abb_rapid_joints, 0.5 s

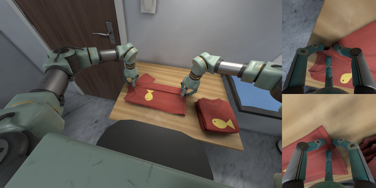R joints 90 28 -108 85 -113 85 1, 553 -160 816, 0 1 -100, -86 -51 -1, 29, tips 0 -22 147, 18 10 147, -22 13 146. L joints 81 34 -93 86 -127 98 -7, 551 198 816, 0 0 -100, 87 -49 0, 34, tips 0 23 147, 21 -13 146, -24 -14 146. Torso joints 324. Base. Camera 97 18 1350, 57 15 -81, 25 -97 0
T_ROB_R: MoveAbsJ [90.0,28.2,-108.0,84.5,-112.9,84.9,0.6], vmax, fine, tool0;
T_ROB_R: g_MoveTo 29.3;
T_ROB_R: Set_thumb [0.0,-22.3,146.8];
T_ROB_R: Set_index [17.5,9.9,146.9];
T_ROB_R: Set_middle [-22.2,12.6,146.4];
T_ROB_L: MoveAbsJ [81.0,34.2,-92.5,86.0,-127.2,98.0,-6.9], vmax, fine, tool0;
T_ROB_L: g_MoveTo 33.9;
T_ROB_L: Set_thumb [0.0,22.9,146.6];
T_ROB_L: Set_index [21.2,-12.6,146.3];
T_ROB_L: Set_middle [-23.6,-13.7,146.0];
Set_torso [324.1];
Set_base [0.0,0.0,0.0];

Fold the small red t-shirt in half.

T_ROB_R: MoveAbsJ [89.9,28.1,-108.2,84.2,-113.0,85.0,0.6], vmax, fine, tool0;
T_ROB_R: g_MoveTo 12.2;
T_ROB_R: Set_thumb [0.0,-12.5,146.9];
T_ROB_R: Set_index [8.5,4.6,147.1];
T_ROB_R: Set_middle [-16.6,9.6,146.5];
T_ROB_L: MoveAbsJ [80.8,34.2,-92.7,85.7,-127.4,97.9,-7.0], vmax, fine, tool0;
T_ROB_L: g_MoveTo 20.2;
T_ROB_L: Set_thumb [0.0,14.1,146.6];
T_ROB_L: Set_index [14.5,-9.0,146.3];
T_ROB_L: Set_middle [-19.1,-10.4,146.1];
Set_base [-0.2,0.1,0.0];
